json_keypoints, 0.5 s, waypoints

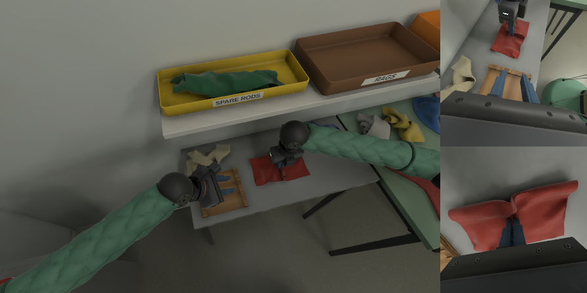R 727 -76 14, 0 -1 -100, -1 -100 1, 3. L 653 149 118, 18 -70 -69, -98 -14 -12, 31. Base. Camera 417 211 748, 52 -9 -85, -21 -98 -3
{"right": {"points": [726.6, -75.1, 134.5, 727.0, -64.7, 14.4, 726.7, -87.8, 14.6]}, "left": {"points": [630.9, 232.8, 200.5, 628.0, 145.4, 114.5, 678.0, 152.4, 120.7]}, "base": [0.0, 0.0, 0.000]}

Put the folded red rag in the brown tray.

{"right": {"points": [722.6, -76.0, 155.9, 723.7, -66.5, 35.9, 723.4, -86.5, 36.0]}, "left": {"points": [631.0, 232.8, 200.5, 628.1, 145.5, 114.4, 678.1, 152.5, 120.7]}, "base": [-0.1, 0.0, 0.000]}
